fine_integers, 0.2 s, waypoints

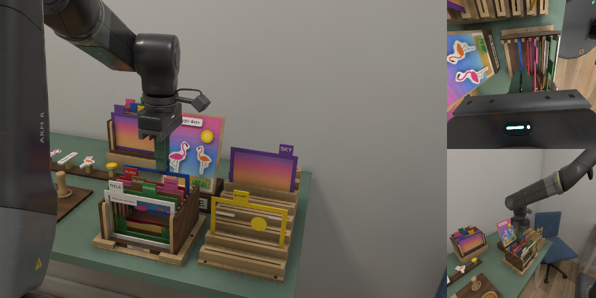R 531 -7 165, 0 0 -100, -100 5 0, 2. Camera -144 -274 518, 90 18 -40, 22 -97 4
53137,-699,16461,21669,-22708,55,197

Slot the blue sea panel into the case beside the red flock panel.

53159,-634,14664,21681,-22718,75,0
